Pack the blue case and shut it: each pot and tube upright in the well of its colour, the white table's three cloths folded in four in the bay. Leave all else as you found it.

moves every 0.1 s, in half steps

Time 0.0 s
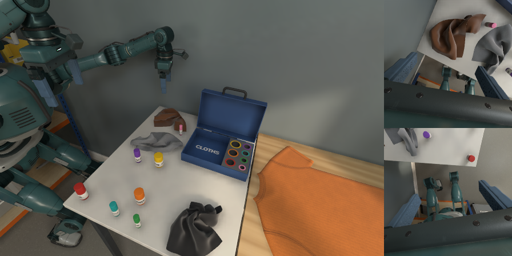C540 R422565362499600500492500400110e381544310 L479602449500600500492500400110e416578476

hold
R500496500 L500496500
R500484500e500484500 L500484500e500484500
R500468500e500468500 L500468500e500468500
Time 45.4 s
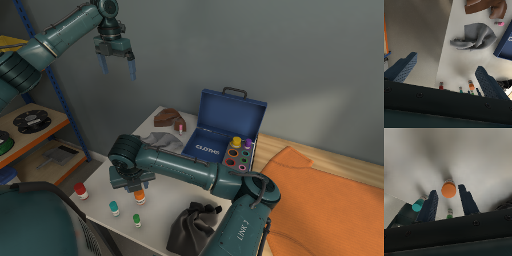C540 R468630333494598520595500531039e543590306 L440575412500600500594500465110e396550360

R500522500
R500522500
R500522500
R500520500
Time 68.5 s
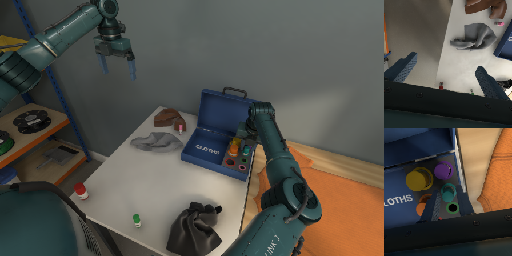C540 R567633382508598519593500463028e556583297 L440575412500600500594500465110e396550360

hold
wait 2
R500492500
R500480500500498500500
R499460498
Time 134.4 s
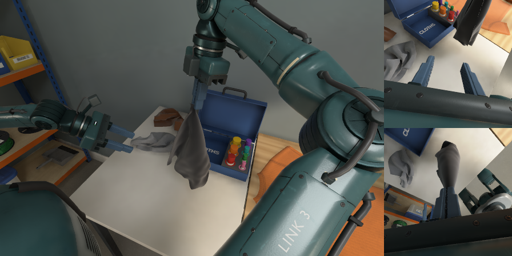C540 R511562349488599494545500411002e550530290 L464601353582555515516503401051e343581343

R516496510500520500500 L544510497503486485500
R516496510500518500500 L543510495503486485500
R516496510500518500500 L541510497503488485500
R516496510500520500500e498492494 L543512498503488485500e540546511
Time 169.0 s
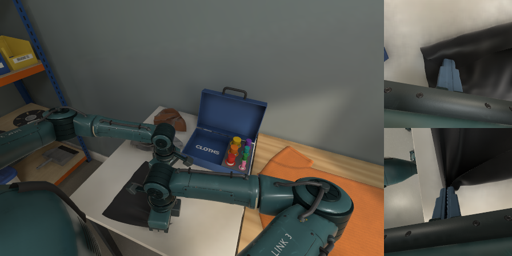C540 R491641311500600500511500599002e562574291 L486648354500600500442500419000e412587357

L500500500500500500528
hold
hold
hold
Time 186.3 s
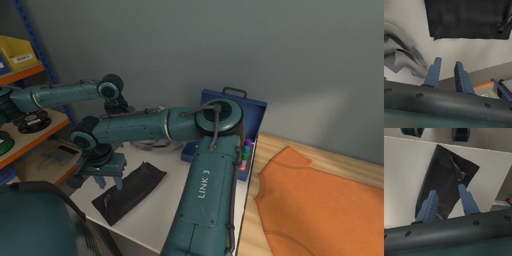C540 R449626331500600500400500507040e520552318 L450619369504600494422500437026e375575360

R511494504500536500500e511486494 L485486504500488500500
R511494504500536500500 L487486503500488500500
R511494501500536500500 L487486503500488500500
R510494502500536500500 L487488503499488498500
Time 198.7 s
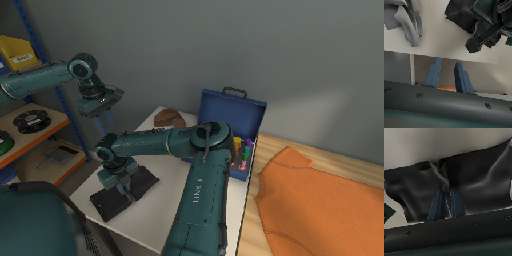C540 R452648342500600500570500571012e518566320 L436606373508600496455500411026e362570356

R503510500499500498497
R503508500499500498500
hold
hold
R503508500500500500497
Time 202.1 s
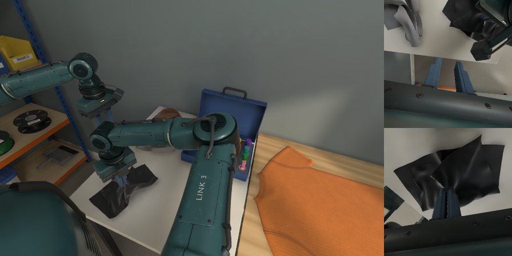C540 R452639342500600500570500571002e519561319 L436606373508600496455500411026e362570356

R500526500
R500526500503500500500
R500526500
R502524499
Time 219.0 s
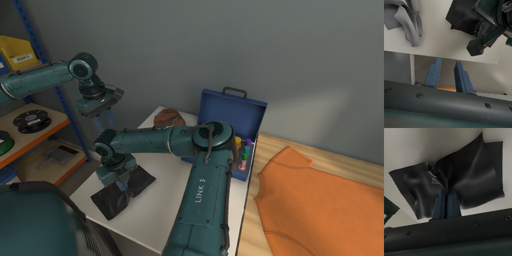C540 R452644342499600500570500571002e519566320 L436606373508600496455500411026e362570356

R500486500
R500492500
R500496500
R500498500
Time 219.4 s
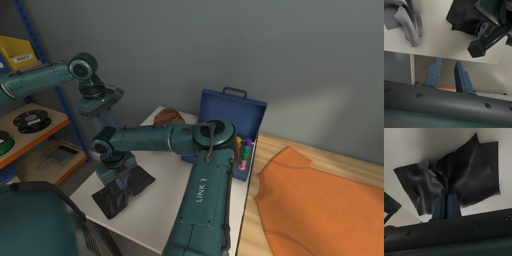C540 R452642342499600500571500571002e519565319 L436606373508600496455500411026e362570356

hold
hold
R500494500
R501488502
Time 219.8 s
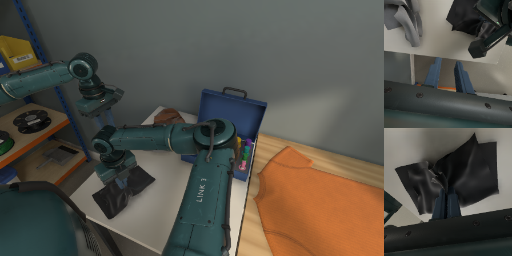C540 R452641342499600500571500571002e520564319 L436606373508600496455500411026e362570356

R501476502
R503466500
R502454499
R500450500499500498500
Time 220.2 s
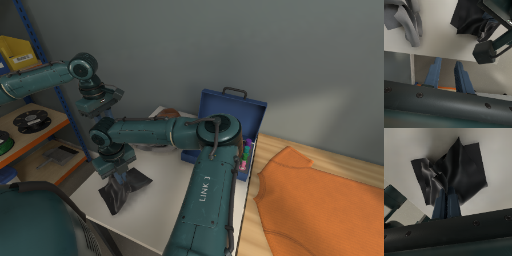C540 R452633342499600500570500571002e521561319 L436606373508600496455500411026e362570356

R503448503e499466496
R505448503
R512450508502498499500
R523458515502496499500
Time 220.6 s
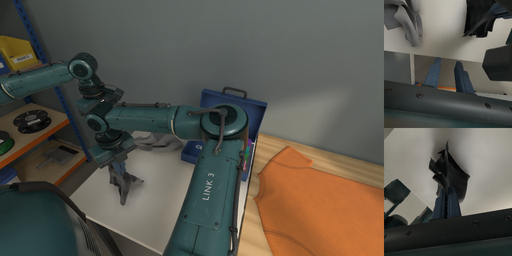C540 R454622344500600501570499572002e522554318 L436606373508600496455500411026e362570356

R532468523504496499500
R539476528507494496500
R541484531506492495500
R542488532506492495500
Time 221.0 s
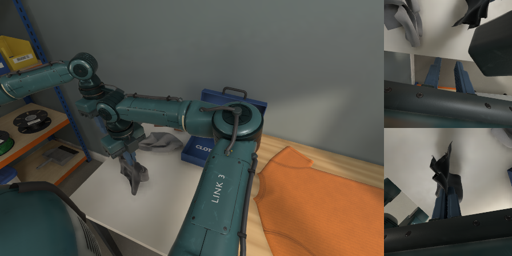C540 R462617350502600505566495575002e527552315 L436606373508600496455500411026e362570356

R542488532507494496500
R544488531507494496500
R544488531507492496500e521488488
R545488533507492496500
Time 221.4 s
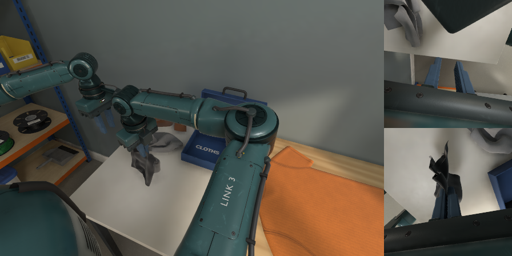C540 R472615356505599511562489578002e532550313 L436606373508600496455500411026e362570356

R542488532507494496500
R542488532506494495500
R542488532506492495500
R544490531507492496500
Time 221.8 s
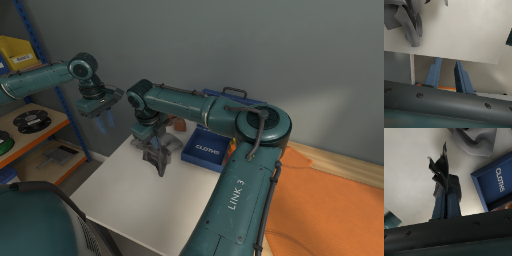C540 R481612363507599516557483580002e536549311 L436606373508600496455500411026e362570356

R544492531507494496500
R544492534507494496500
R542494532508494494500
R544496531508494494500e512494490
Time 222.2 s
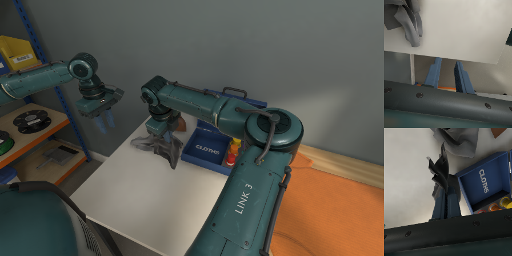C540 R491611370509597521553477582002e540550308 L436606373508600496455500411026e362570356

R545496533509494495500
R544498534509494495500
R544500534508494494500
R545500533508494494500
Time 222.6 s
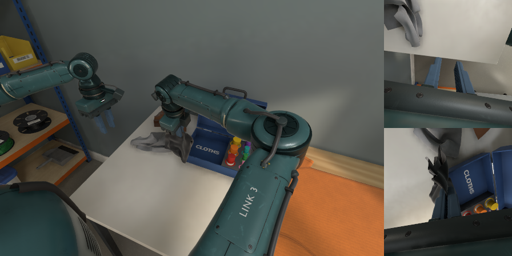C540 R500610377512595527548470582002e542550307 L436606373508600496455500411026e362570356

R545500533508494494500
R544500531509494495500 L500500500
R542502532509494495500
R544502534508494494500
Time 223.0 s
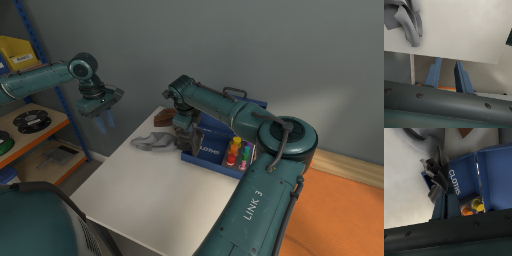C540 R510611384514593534543464582002e545552305 L436606373508600496455500411026e362570356

R545500533508494494500e506498495
R544498534509494495500
R544498534509496495500
R542502532506496495500
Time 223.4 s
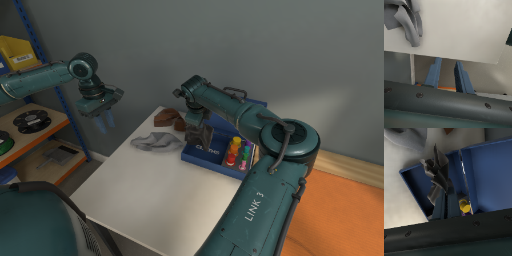C540 R520611392517590539539457582002e546552305 L436606373508600496455500411026e362570356

R542500532508494494500
R542500532509494495500
R540500529507494496500
R533500524506496495500
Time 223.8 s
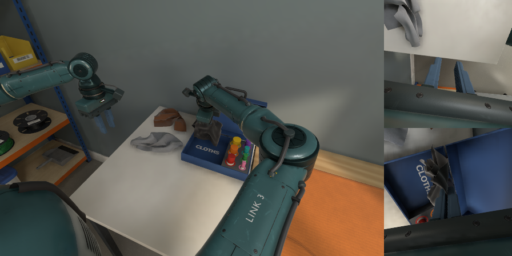C540 R528611398518588545533452581002e547555305 L436606373508600496455500411026e362570356

R523500518505496496500
R515500511503498497500
hold
hold
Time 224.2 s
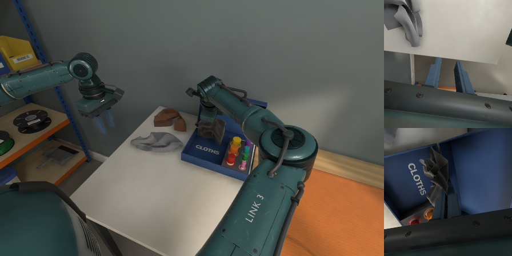C540 R531611400519587546532450581002e547556305 L436606373508600496455500411026e362570356

R500500500
hold
hold
hold
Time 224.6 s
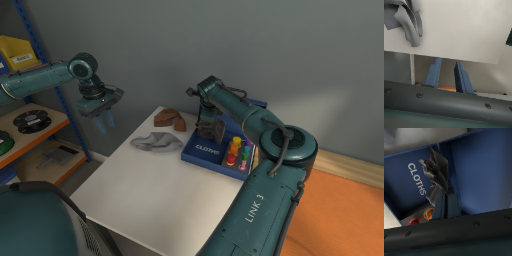C540 R531611400519587546532450581002e547556305 L436606373508600496455500411026e362570356

hold
hold
hold
hold
R503502503502500499500
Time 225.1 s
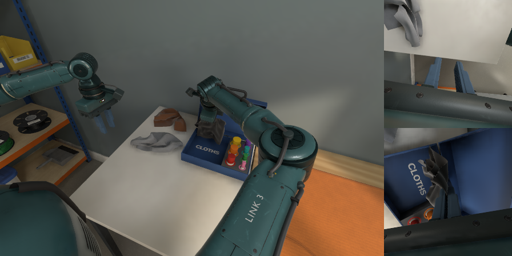C540 R531611400519587546532450580002e547556305 L436606373508600496455500411026e362570356

R505504506504500499500
R506506511509500498500
R510506515510498497500
R514510520513498494500
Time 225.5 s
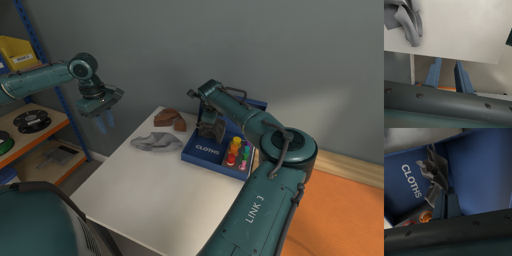C540 R533612403520583552530444578002e547557305 L436606373508600496455500411026e362570356

R515514521516500494500
R511520517513500497500e500504503
R506524511e498506501
R502524506
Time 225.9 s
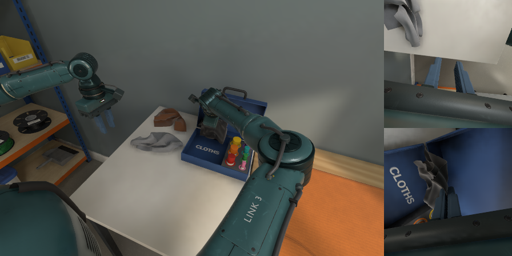C540 R535616406522579557529439573002e547559305 L436606373508600496455500411026e362570356

R501528502
R499526496
R494524487
R493520480
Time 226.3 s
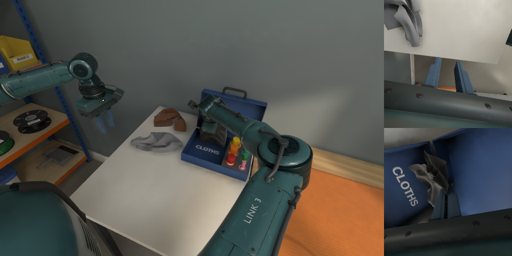C540 R534622404522579557529438573002e548561305 L436606373508600496455500411026e362570356

R492516478
R492516478
R492516478
R492516478
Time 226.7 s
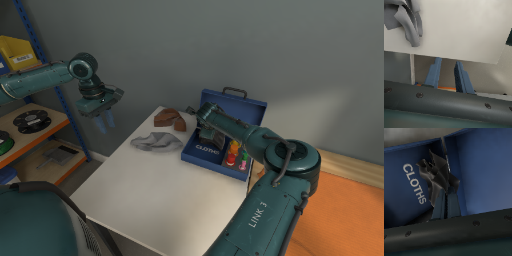C540 R533625399522579557529439573002e551562303 L436606373508600496455500411026e362570356

R492516478
R492518478
R491520479
R492520481
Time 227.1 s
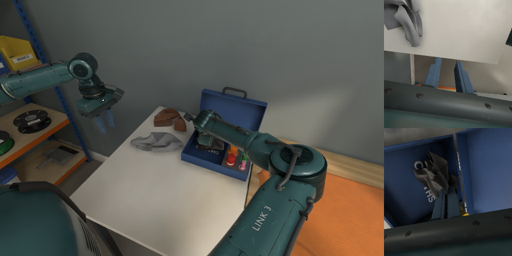C540 R531629395522579557529439573002e553563301 L436606373508600496455500411026e362570356

R492520481
R493520480497500500500
R492520478494500502500
R492522478488500505500e500500500
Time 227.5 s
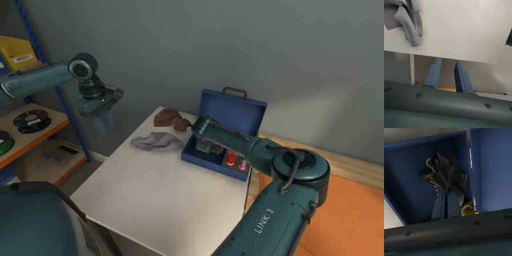C540 R529633391522580556529440575002e554565300 L436606373508600496455500411026e362570356

R489524478484500506500e495496504
R491522479482500507500
R491524479482500507500
R492526481487500506500
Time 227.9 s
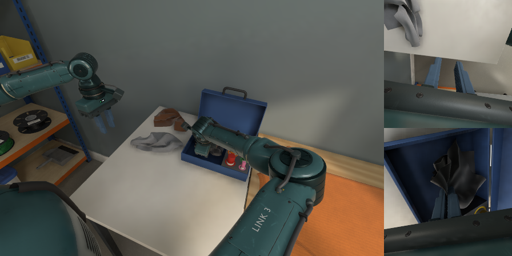C540 R527639386517588544532453582002e553565301 L436606373508600496455500411026e362570356

R496526485493500504500
R497524490
R498522494
R497514497
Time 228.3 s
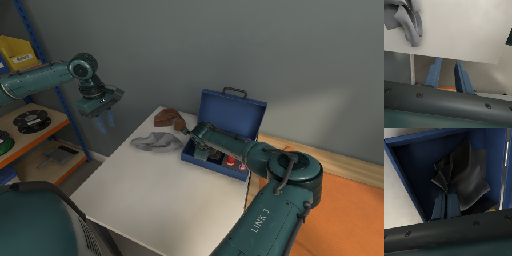C540 R526644384516589542533455583002e553567301 L436606373508600496455500411026e362570356

R499508498
R499504498
hold
hold
hold
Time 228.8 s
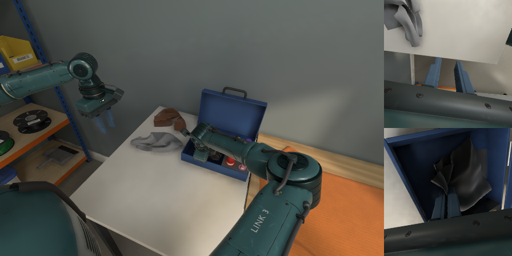C540 R526644383516589542533455583002e553568301 L436606373508600496455500411026e362570356

R502502499500500500515
R502502499500500500513
hold
hold
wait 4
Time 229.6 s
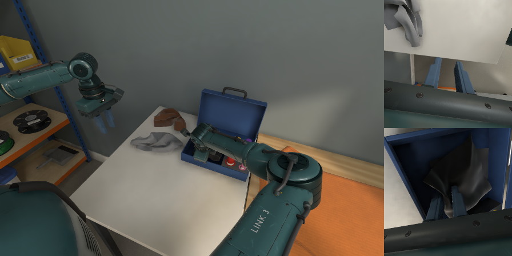C540 R526645383516589542533455583015e553568301 L436606373508600496455500411026e362570356

R500498500497500500500
R499498498491500502500
R499496498485500504500
R497494497480500507500
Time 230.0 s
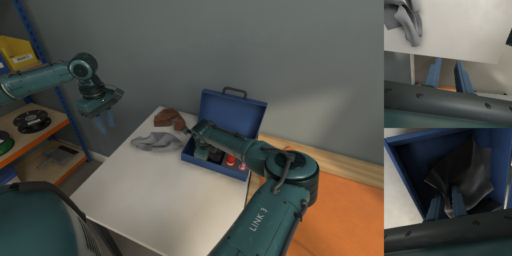C540 R526644383514592535534462586015e552568302 L436606373508600496455500411026e362570356

R498492494476500509500
R495492491472502510500
R495490488471502512500
R493486488472504513500
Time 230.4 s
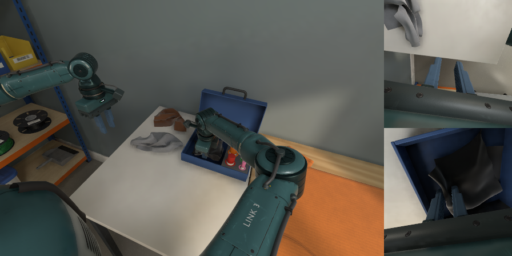C540 R525642381507599516537483591015e549568305 L436606373508600496455500411026e362570356

R494480487476504509500
R492476484482504507500
R492476481e503482497
R492480478497502503500e511478491 Le502496499
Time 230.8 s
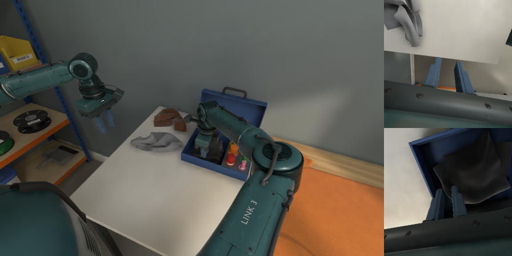C540 R523637377502600505540494592015e547567306 L436606373508600496455500411026e362570356

R492482478
R492482478
R493478485
R496472493
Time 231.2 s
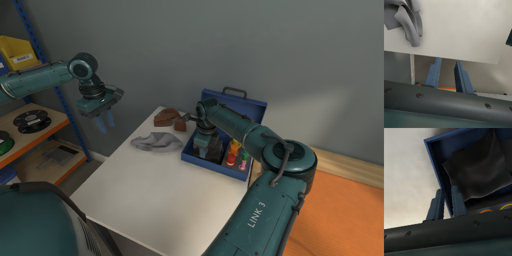C540 R522632374502600505540495591015e550563304 L436606373508600496455500411026e362569356

R497470497
R497468500
R498468504499508498500
R499470506499516498500
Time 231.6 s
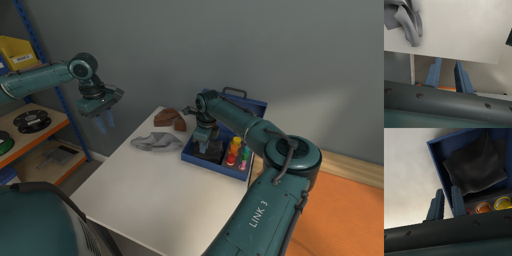C540 R522626374503600504544495590015e550560304 L436606373508600496455500411026e362569356

R501472507498524501500
R501472510498528501500
R502474512498530501500
R500474513498532501500
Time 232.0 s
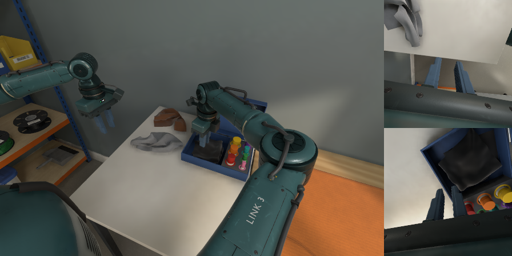C540 R522620376502600503562497579015e547558305 L436606373508600496455500411026e362569356

R502474514498532501500
R502472514498532501500e482482510
R500474513498532501500
R502474514498530501500
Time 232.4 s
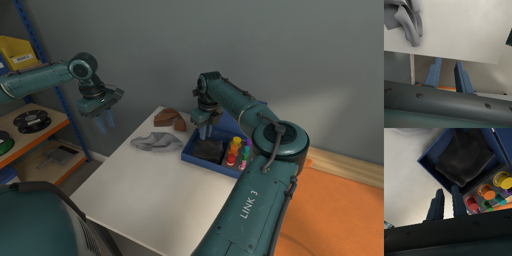C540 R522614379501600501579498562015e544555307 L436606373508600496455500411026e362569356

R502478512498528501500
R501478510498524501500
R501484507498516501500
R501490504500510500500
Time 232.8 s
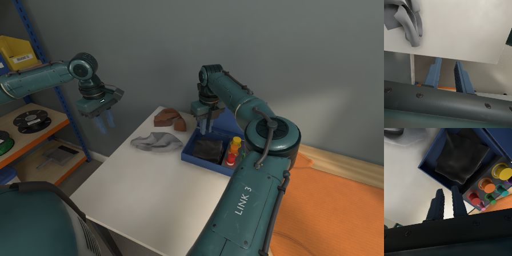C540 R522610381500600500587500549015e541554309 L436606373508600496455500411026e362569356

hold
hold
hold
R500504503500500500511
R498508507500498500500
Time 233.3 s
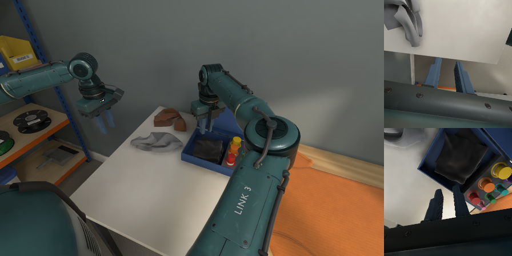C540 R522610381501600500588499548024e541554309 L436606373508600496455500411026e362569356

R496516514500496500500
R495520519501494502500
R494526524500492503500
R495530525500492500500
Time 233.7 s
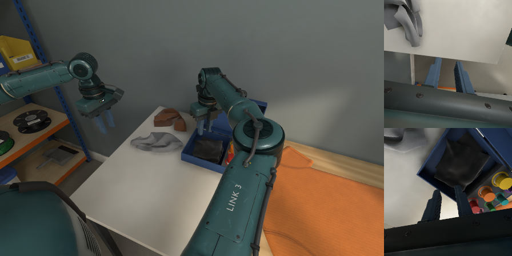C540 R521615386500600500585500552026e537557312 L436606373508600496455500411026e362569356

R493532526500492500500
R493532526500492500500
R492530528500492500500
R493530529500492500500
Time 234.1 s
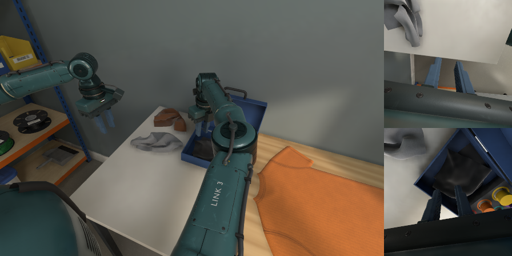C540 R520621391500600500583501556026e528563317 L436606373508600496455500411026e362569356

R493530529500492500500
R493530526502492499500
R494522518502494499500
R498510507
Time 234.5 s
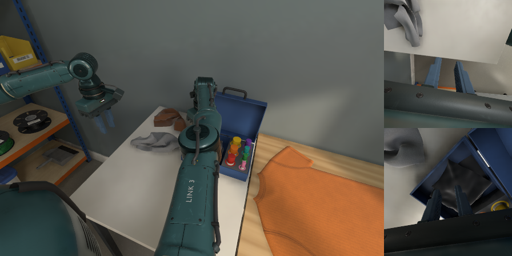C540 R519627396500600500579500561026e512570321 L436606373508600496455500411026e362569356

hold
R501500502500500500500
hold
hold
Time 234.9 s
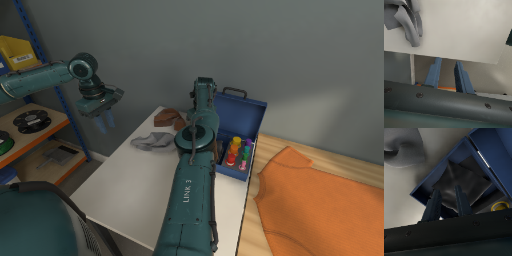C540 R519627396500600500579500561026e510570321 L436606373508600496455500411026e362569356

R501502502501502502500e526496497
R501504502504502502500e555490494
R503506503508504504500e570488484
R501508502511508507500
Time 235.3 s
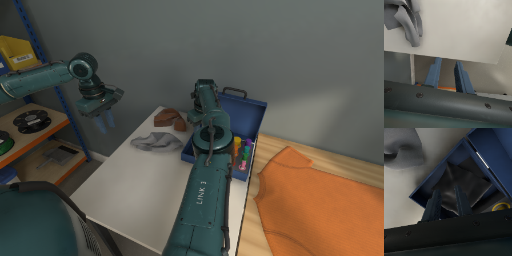C540 R519628396498600504581499559026e519569320 L436606373508600496455500411026e362569356

R500510503515510508500
R501512504516512510500
R501512504516512510500
R501512504516512510500
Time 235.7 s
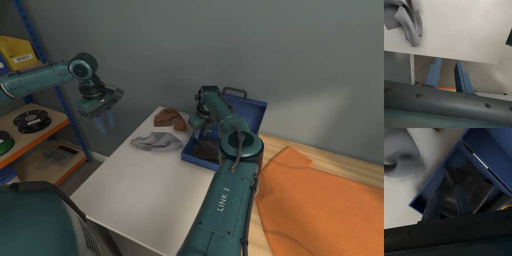C540 R519631397492598516586498552026e532568315 L436606373508600496455500411026e362569356

R501512504516510510500e546498477
R501512504517510512500
R501512504516512510500
R501514504518512509500
